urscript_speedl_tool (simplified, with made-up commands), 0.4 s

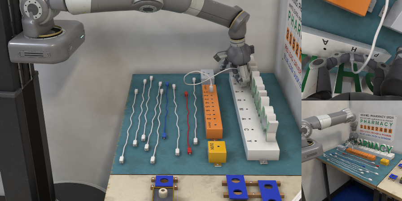R 340 814 1818, 11 99 9, -22 -7 97, 6, tips 0 -16 157, 30 125 157, 0 14 159, -30 126 156. Base. Camera 1660, -1 44 90, 100 3 0

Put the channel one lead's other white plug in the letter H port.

speedl(in_tool([0.000, 0.000, -0.002, 0.00, 0.00, 0.00]), a=5)
rq_move(236)
set_thumb([0.000, -0.048, 0.024])
set_index([0.000, 0.000, 0.002])
set_middle([0.000, 0.069, 0.040])
set_ring([0.000, 0.000, 0.000])
set_base([0.000, 0.000, 0.000])
